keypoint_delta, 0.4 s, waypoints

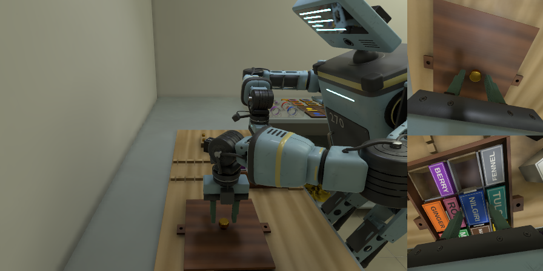R 206 422 847, -1 100 -1, -3 1 100, 59. L 61 457 520, 0 100 0, 100 0 4, 45. Base. Camera 511, 1 39 92, 100 -2 0

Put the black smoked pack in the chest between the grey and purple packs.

R471482529494499495511499504 L500501500 B500500500
